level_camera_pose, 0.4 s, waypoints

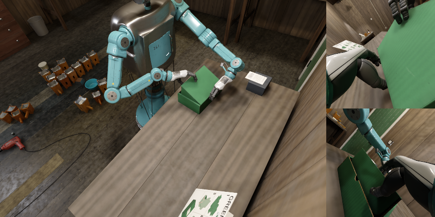R 91 872 879, 56 83 2, 83 -56 5, 58, tips 16 11 124, 21 84 125, 4 84 125. L 240 937 816, -26 96 -9, 62 24 74, 63, tips 15 -8 125, 21 -86 126, 4 -87 126. Base. Camera 1804, -7 79 61, 100 9 0
R523718470556583502583444505058t500500500i500500500m500500500 L560734454474596491562524574063t500500500i500500500m500500500 B500500500

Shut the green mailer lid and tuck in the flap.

R522719471551586504586449503058t499500500i500499500 L560734454474596491563524574064t500499499i501499500
